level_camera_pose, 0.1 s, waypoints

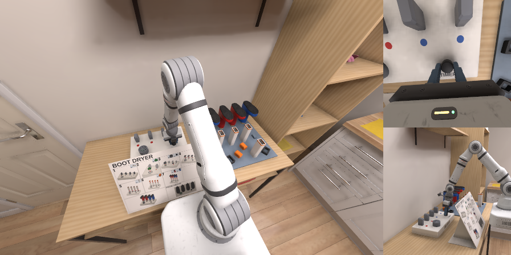R -121 710 526, -4 99 14, 96 0 30, 31. Base. Head -17 47. Camera 792, 0 73 68, 100 0 0
R470677382496599514596500530031 B500500500 E500500

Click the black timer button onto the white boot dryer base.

R470679381496599513596500530018 B499500500 E502500
